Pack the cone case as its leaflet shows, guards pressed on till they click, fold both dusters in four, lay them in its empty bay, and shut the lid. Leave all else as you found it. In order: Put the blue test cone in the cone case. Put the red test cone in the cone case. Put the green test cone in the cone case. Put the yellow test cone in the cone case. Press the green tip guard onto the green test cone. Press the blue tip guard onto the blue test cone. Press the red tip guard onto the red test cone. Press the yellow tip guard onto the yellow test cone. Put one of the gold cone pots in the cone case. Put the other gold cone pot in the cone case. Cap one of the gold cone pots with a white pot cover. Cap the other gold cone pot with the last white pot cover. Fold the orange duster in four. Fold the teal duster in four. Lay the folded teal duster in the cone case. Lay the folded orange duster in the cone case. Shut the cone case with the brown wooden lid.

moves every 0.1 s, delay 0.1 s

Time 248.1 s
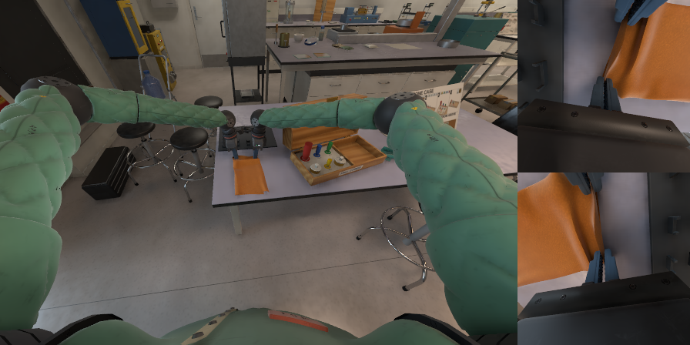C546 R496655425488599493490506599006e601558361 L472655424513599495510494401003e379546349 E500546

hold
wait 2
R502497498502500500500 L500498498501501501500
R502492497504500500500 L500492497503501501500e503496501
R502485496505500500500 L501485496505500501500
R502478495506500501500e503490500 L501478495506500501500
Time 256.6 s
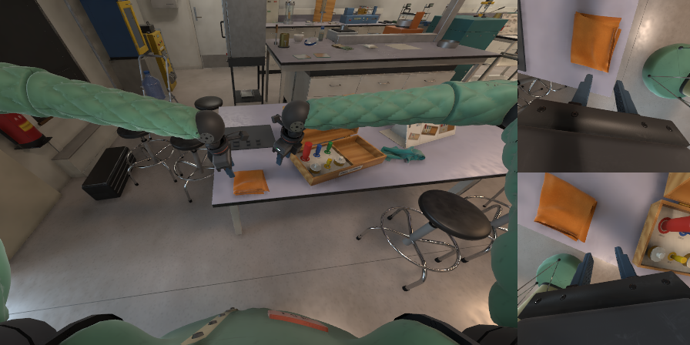C546 R527612377493598521572490569040e651537334 L477614362517597516513514402040e351523325 E500546

R513484506492517503500e507500495 L500482501491501497500
R511487505493515503500e503500497 L500484501492500498500
R508490504495511502500 L500487500493501499500
R505493502497506501500 L500491501
R502496500
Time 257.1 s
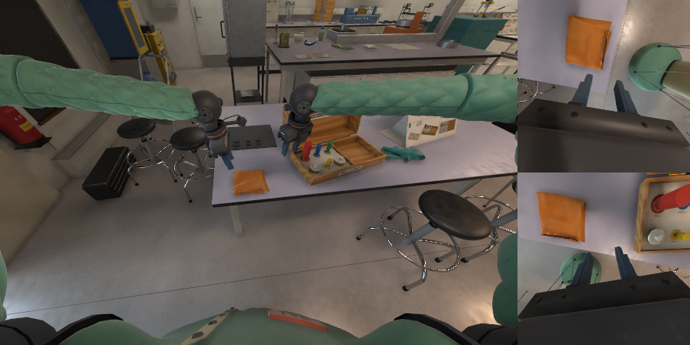C546 R532607380493599512586500551040e653536331 L477607363521598503511500401040e349522324 E500546

L500498499500500500500
L500499498
hold
B500497500
B501492499
B502485499
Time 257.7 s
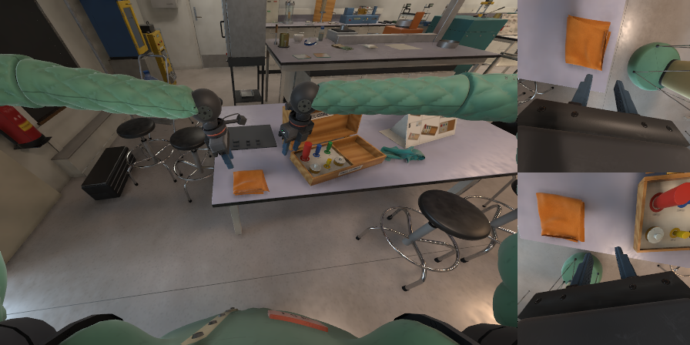C546 R532607380493599512586500551040e654536331 L477607363521598503511500401040e350522324 E500546

B503479498
B504472497
B505467497
B506461497
B507456496
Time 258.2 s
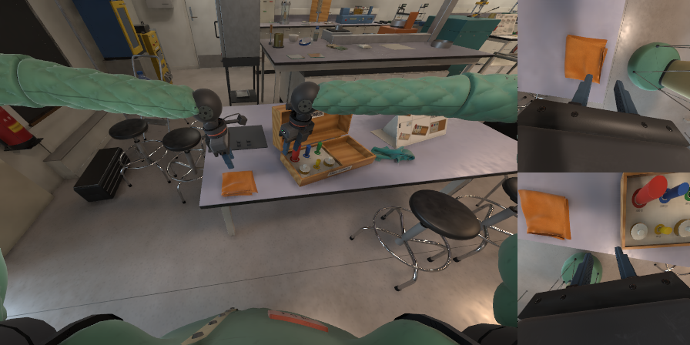C546 R532607380493599512586500551040e654536331 L477607363521598503511500401040e350522324 E500546

B508450495
B508445494
B508442494
B509439494
B509435494
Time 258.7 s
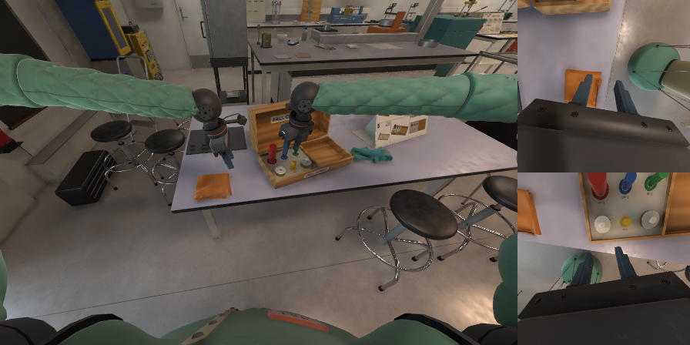C546 R532607380493599512586500551040e654536331 L477607363521598503511500401040e349522324 E500546

B510433493
B510432493
B510430493
B510430493
B510431493
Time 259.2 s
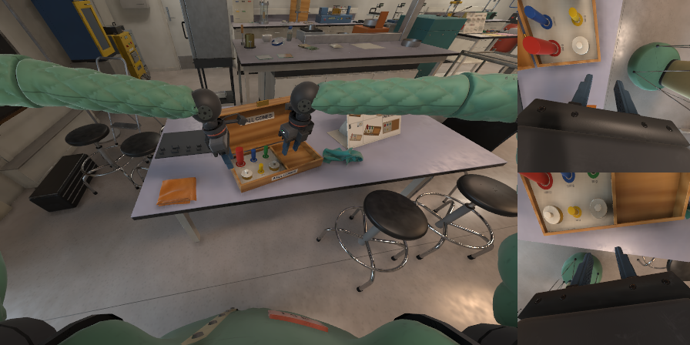C546 R532607380493599512586500551040e653536331 L477607363521598502511500401040e349522323 E500546

B510430493
B510431493
B510433493
B509435494
B509439494
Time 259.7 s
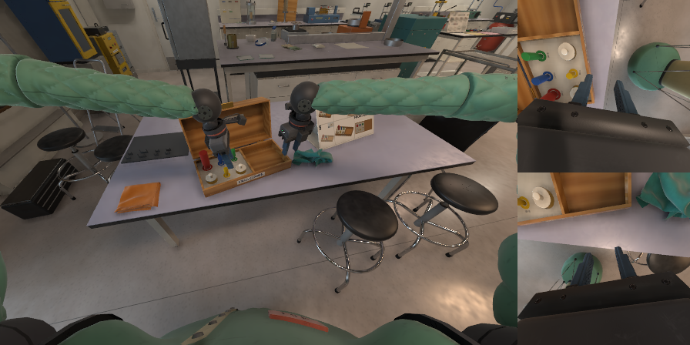C546 R532607380493599512586500551040e653536331 L477607363521598502511500401040e349522323 E500546

B508443494
B508446494
B507450496
B507456496
B506462496
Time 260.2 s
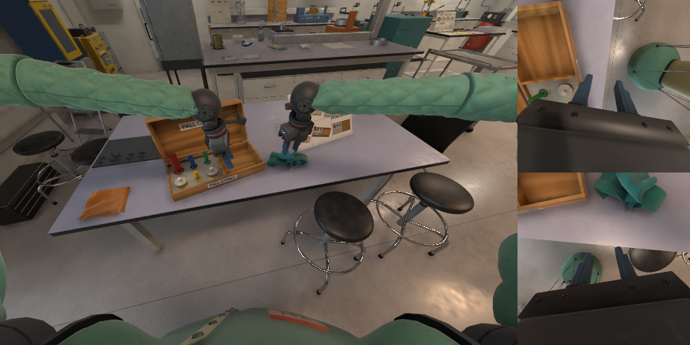C546 R531607380493599512586500551040e653536331 L477607363520598502511500401040e348522323 E500546

B505467496
B504474498
B503479498
B502486499
B501492499
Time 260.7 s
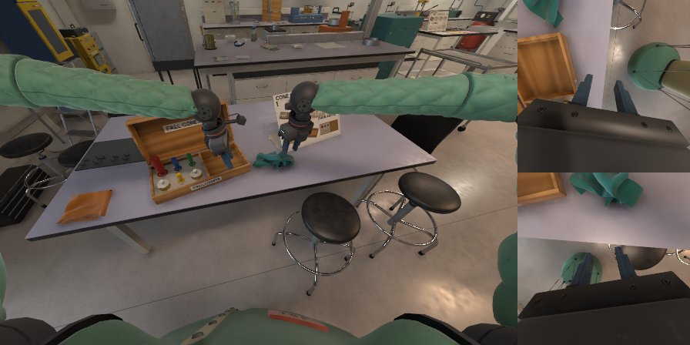C546 R531607380493599512586500551040e653536331 L476607363520598502511500401040e348522323 E500546

hold
hold
hold
R499500503500505500500
R499502507500510500500
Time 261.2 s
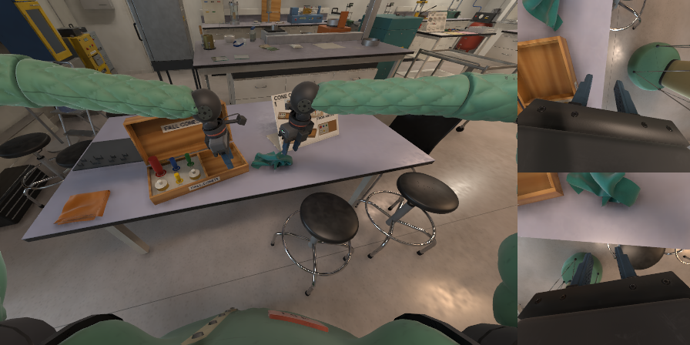C546 R532607380493599512587500549040e653536332 L477607363521598503511500401040e349522324 E500546

R498504511500514500500
R497504514500517500497
R496505515500519500500
R496505515501519500500e486502512
R497505514501519500500
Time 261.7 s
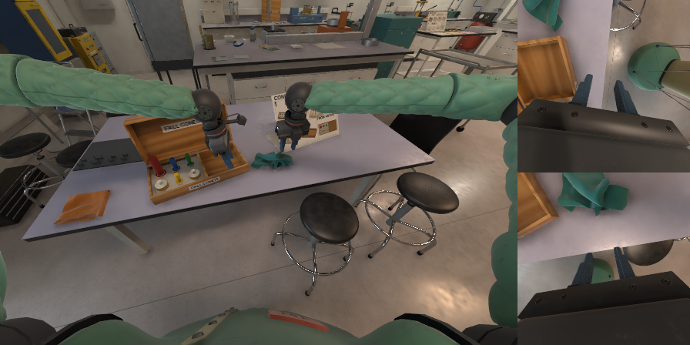C546 R530610387497599513598500521037e649537336 L477607363521598502511500401040e349522323 E500546

R497504515501519500500
R497504515500519500500
R497504515500519500500
R496504514500519500500
R496505514501519500500e484504512
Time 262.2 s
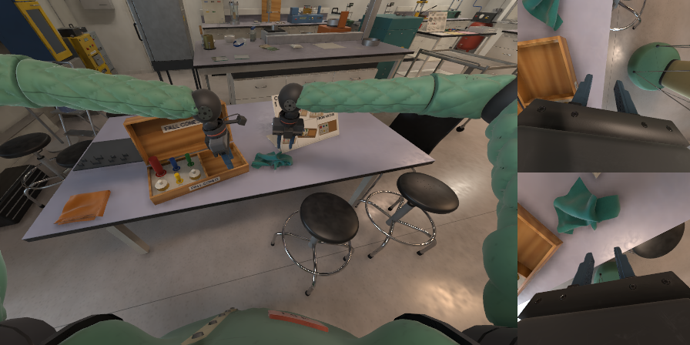C546 R528613395502599513599500487037e643539340 L477607363521598502511500401040e349522323 E500546

R497505514501519500500e483503512
R497504515500519500497e483504512
R497505515500519500500e483506512
R497506515500518500500
R497506515501518500500
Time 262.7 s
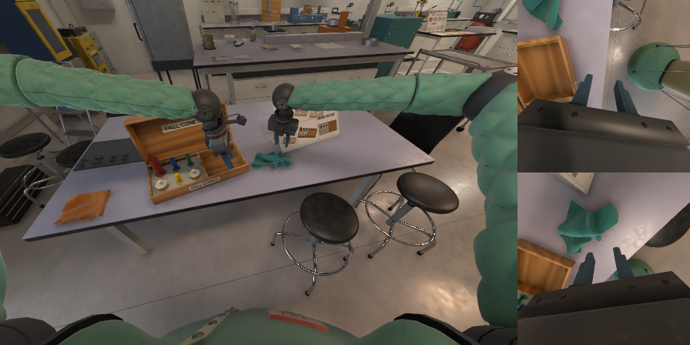C546 R526616404506599512589500455034e636539345 L477607363521598503511500401040e349522323 E500546

R497507516501519500500
R496507516500519500500
R496508517500519500500
R496510519501519500500e478508513
R495511520501518500500
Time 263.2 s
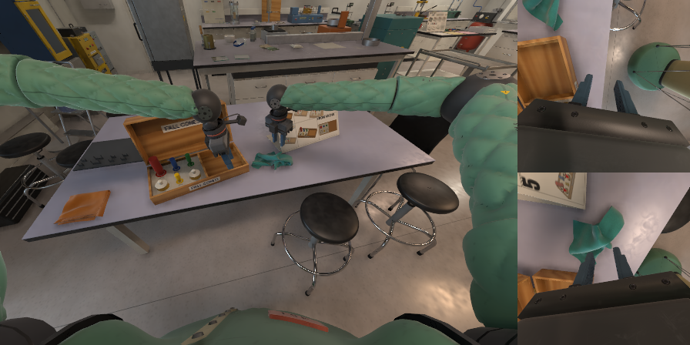C546 R524621413510599509569500427034e629542349 L477607363521598503511500401040e349522323 E500546

R495512521500518500500
R495513521500519500500
R496514522501519500500
R495515522501518500500
R496520523501518500500e474517512
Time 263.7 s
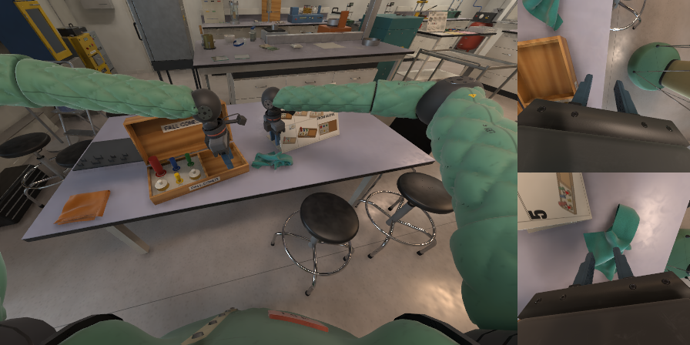C546 R521629424513599505541500409034e619548354 L477607363521598503511500401040e349522323 E500546

R495524522501517500500e472517513
R497527518500512500500
R498526512500507500500
R501517506
R501505501501501500500
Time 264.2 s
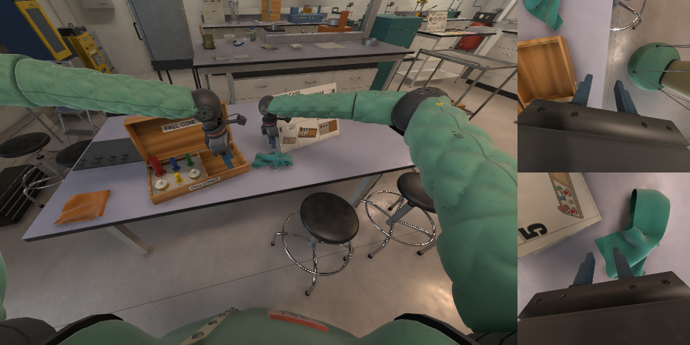C546 R520642433514599502523499403034e611555358 L477607363521598502511500401040e350522323 E500546

hold
hold
hold
hold
R501498500
R502498500
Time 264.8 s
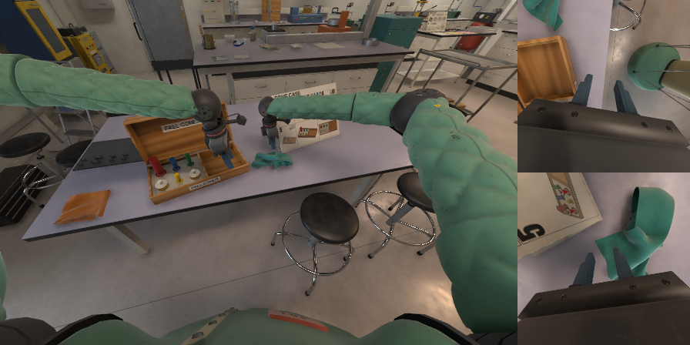C546 R520642433514599503523500403034e611555358 L477607363521598502511500401040e350522323 E500546

hold
hold
hold
R502510498500498501504
R503521497499495501508
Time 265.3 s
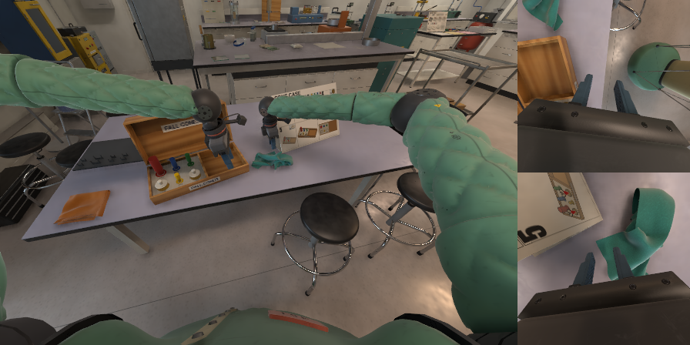C546 R520643433514599503524500403034e611556358 L477607363521598503511500401040e350522323 E500546

R504528497498494501500e494519501
R503525497499494501500e491516503
R502518498
R501509498
R501504499
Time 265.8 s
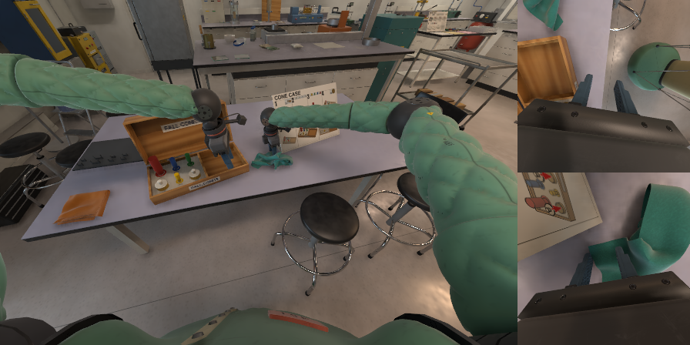C546 R521654432513599503531498405042e611561357 L477607363521598502511500401040e349522323 E500546

R501504499
R501503499
hold
hold
R501502499500500500493
hold
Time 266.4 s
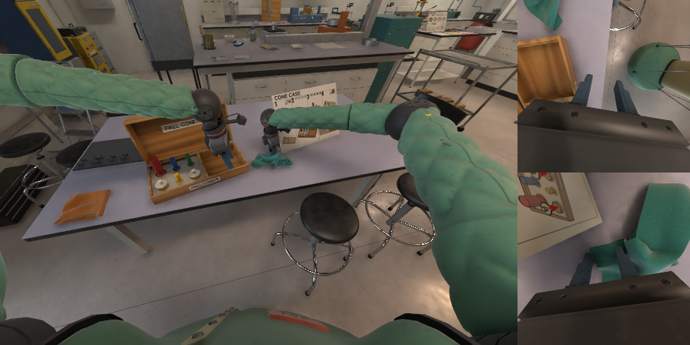C546 R521655433513599502531498405042e611562358 L477607363521598503511500401040e350522323 E500546

hold
hold
R501502498501500501495
hold
hold
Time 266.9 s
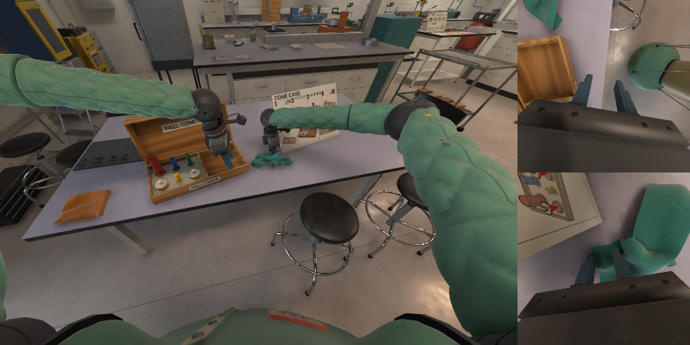C546 R521655432512599502531498405030e611562358 L477607363521598503511500401040e350522323 E500546

R501502498500500500495
hold
R501502498
hold
R501502498501500500495
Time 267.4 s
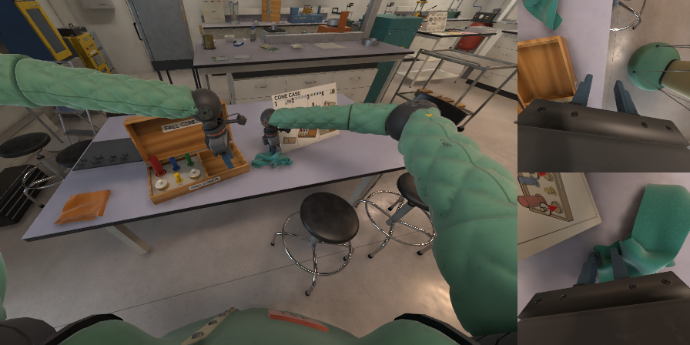C546 R521655432512599502531498405025e611562358 L477607363521598503511500401040e350522323 E500546

hold
R501502498
hold
R501502498500500500494
hold
hold
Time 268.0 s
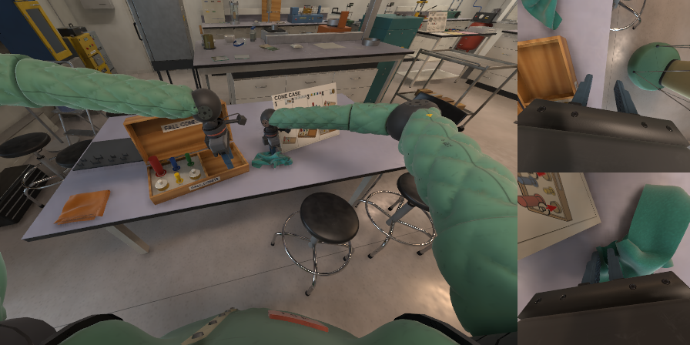C546 R521655432512599502531498405014e611562358 L477607363521598503511500401040e350522323 E500546

hold
R502502498501500500496
hold
hold
hold
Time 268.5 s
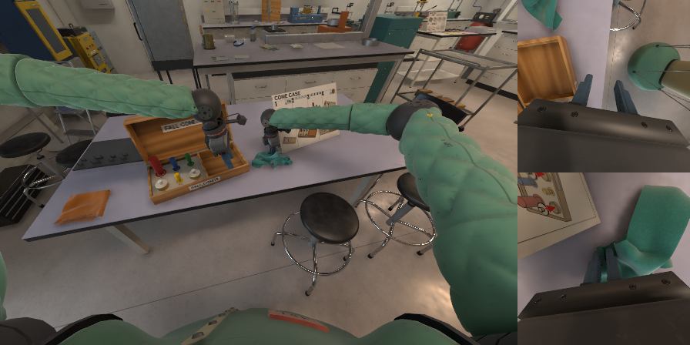C546 R521655432512599502532498405011e611561358 L477607363521598503511500401040e350522323 E500546

R501502498500500500497
R501502498500500500497
hold
hold
R501502498500500500495
hold
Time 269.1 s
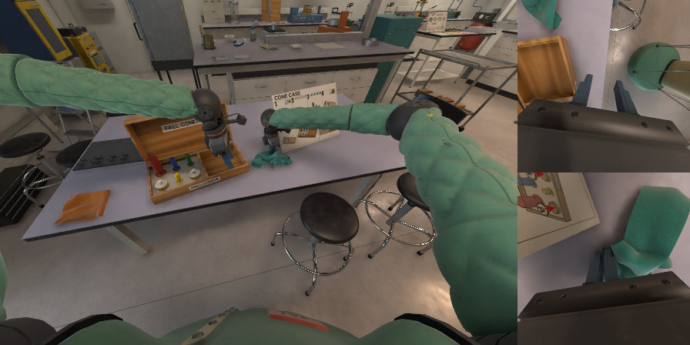C546 R521655432512599502532498405002e611562358 L477607363521598503511500401040e350522323 E500546

hold
hold
R502502498
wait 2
R501502498
hold
R501497498
R502488498500501501500
R503476499501501502500
R504466499501501503500e505489499
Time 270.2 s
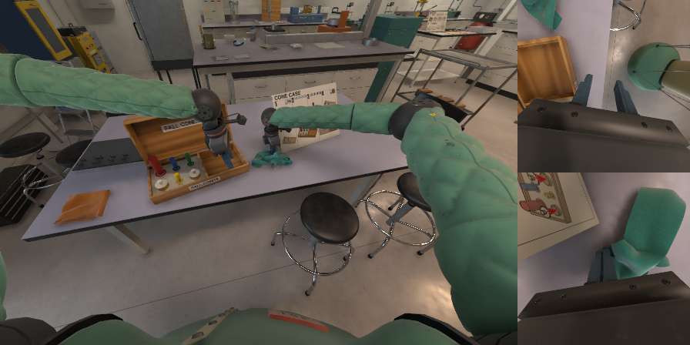C546 R522650431511599502531499405002e614560356 L477607363521598502511500401040e350522323 E500546

R505462499500501503500e506486498
R507460499499502504500e508487497
R507461499499501504500e509489496
R509462499499501503500e508491497
R510461499499501503500e508489496
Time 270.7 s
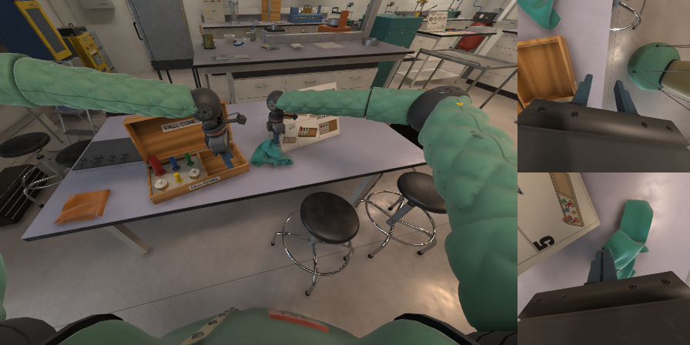C546 R525631431505600502529500404002e621551354 L477606363521598503511500401040e349522323 E500546

R510461499499501503500e506488497
R509465499499500503500
R507470499499500503500
R505480499
R504490499
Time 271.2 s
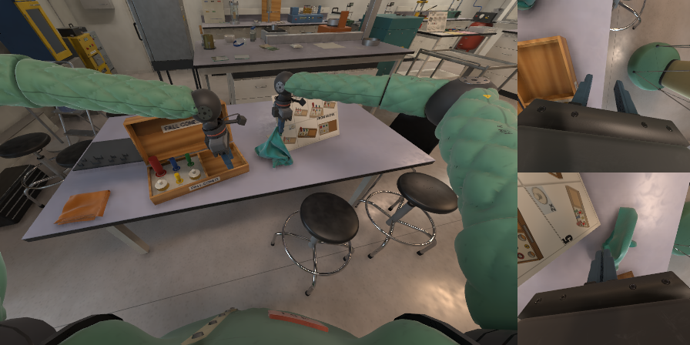C546 R529616431500600500528500404002e626545351 L477607363521598503511500401040e349522323 E500546

hold
hold
hold
hold
hold
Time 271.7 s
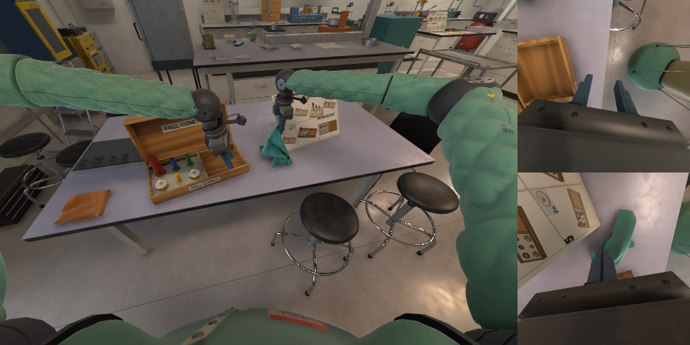C546 R529616431500600500528500404002e626545351 L477607363521598502511500401040e349522323 E500546

hold
hold
hold
hold
hold
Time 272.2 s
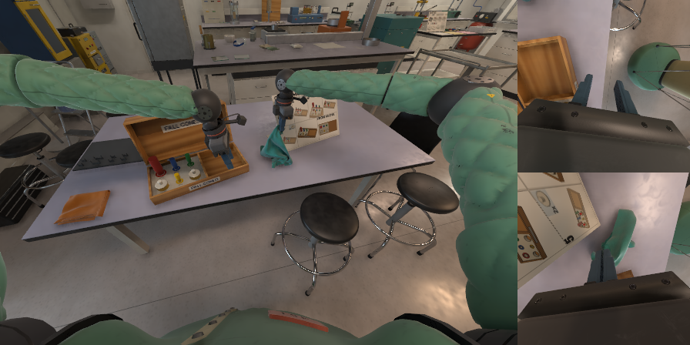C546 R529616431500600500528500404002e626545351 L477607363521598503511500401040e349522323 E500546

hold
hold
R503490495500500501500
R507480492499500502500
R511468489499500503500
R513463486499500504500e514490491
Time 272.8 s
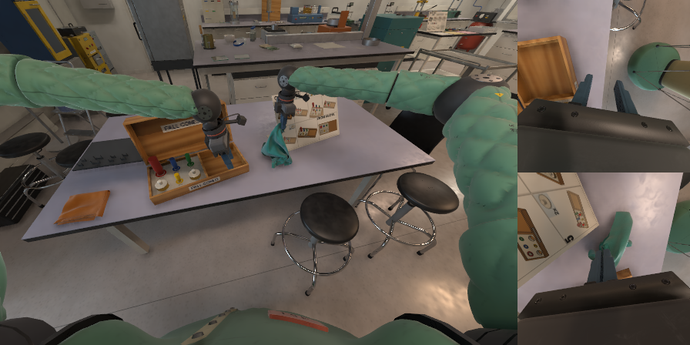C546 R531609429498600499528500404002e630543348 L477607363521598502511500401040e349522323 E500546

R514460485499501504500e515489490
R512461485498500504500e511490492
R512461486498500504500e512490491
R513461487498500504500
R513459487499500504500
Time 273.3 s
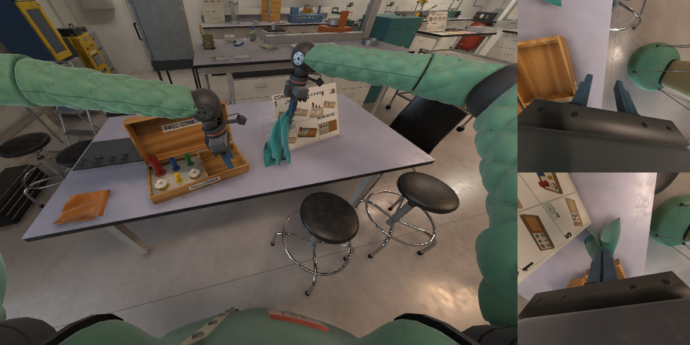C546 R537589422491600497528500404002e640536342 L477607363521598503511500401040e349522323 E500546

R512460487499500504500
R512460488499500504500
R512458489498500504500e506488493
R511459489498500504500
R510460489499500504500
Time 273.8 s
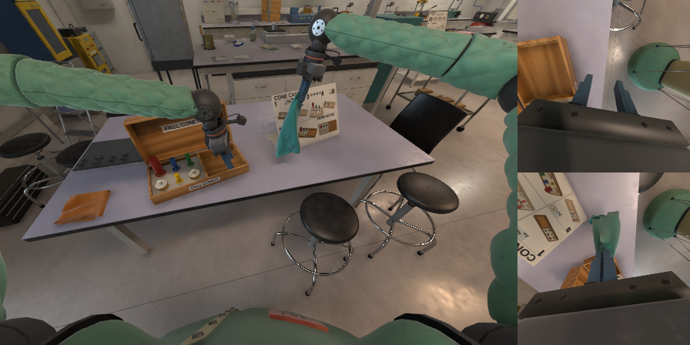C546 R543569416484599495528500404002e647529335 L477607363521598502511500401040e349522323 E500546

R510466490499500503500
R508474491499500502500
R504485495
hold
hold
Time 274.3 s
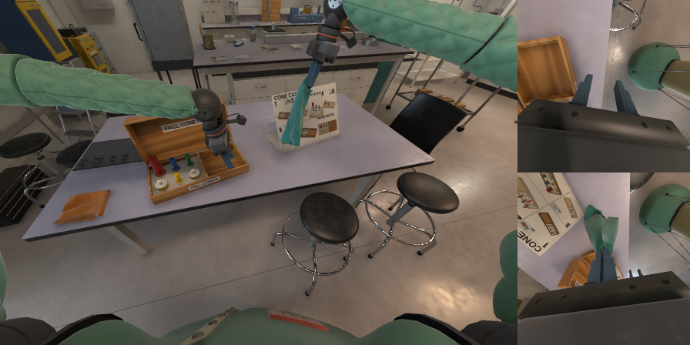C546 R547558414480598494528500404002e650527333 L477607363521598503511500401040e349522323 E500546

hold
hold
hold
R499497498
hold
